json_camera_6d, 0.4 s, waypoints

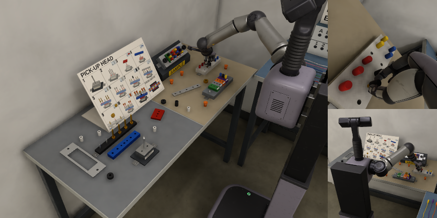R 255 -261 1739, 0 76 65, 61 -52 60, 1, tips 13 29 104, 14 49 105, 5 36 59, -8 34 53. Base. Camera 1833, 0 -76 -65
{"arm": {"position": [0.255, -0.261, 1.739], "rotation": [-0.795, -0.397, 0.458, 0.606, -0.519, 0.603], "gripper": 0.001, "thumb": [0.013, 0.029, 0.104], "index": [0.014, 0.049, 0.105], "middle": [0.005, 0.036, 0.059], "ring": [-0.008, 0.034, 0.053]}, "base": [0.000, 0.000, 0.000]}

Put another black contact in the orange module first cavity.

{"arm": {"position": [0.271, -0.281, 1.668], "rotation": [-0.795, -0.397, 0.458, 0.606, -0.518, 0.603], "gripper": 0.000, "thumb": [0.014, 0.036, 0.102], "index": [0.015, 0.042, 0.103], "middle": [0.005, 0.036, 0.056], "ring": [-0.008, 0.034, 0.050]}, "base": [0.000, 0.000, 0.000]}
